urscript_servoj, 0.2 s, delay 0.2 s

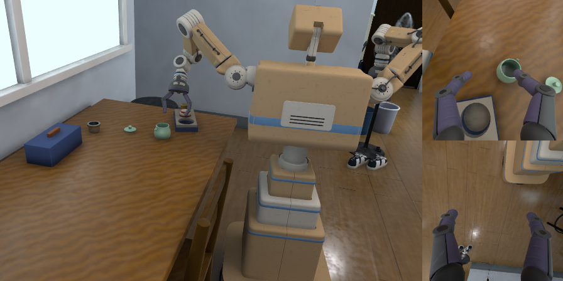R joints 156 43 -139 106 -84 43 45, 336 -381 193, -10 0 -100, 0 100 0, 126, tips 0 -74 146, 0 74 147. L joints -15 136 -21 118 -75 41 21, 78 532 115, -68 -2 -73, -9 99 6, 77, tips 0 47 146, 0 -47 147. Torso joints 357. Base. Camera -1412 269 698, 90 6 -43, 10 -99 7
servoj([2.7167, 0.7421, -2.4183, 1.8490, -1.4665, 0.7534, 0.7874]) # right
rq_move(0) # right
set_thumb([0.000, -0.074, 0.146]) # right
set_index([0.000, 0.074, 0.147]) # right
servoj([-0.2697, 2.3716, -0.3667, 2.0540, -1.3136, 0.7217, 0.3726]) # left
rq_move(99) # left
set_thumb([0.000, 0.047, 0.146]) # left
set_index([0.000, -0.047, 0.147]) # left
set_torso([0.357])
set_base([0.000, 0.000, 0.0000])

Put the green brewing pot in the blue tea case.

servoj([-0.4876, 2.3894, -0.3903, 1.9686, -1.3256, 0.6415, 0.1303]) # left
rq_move(98) # left
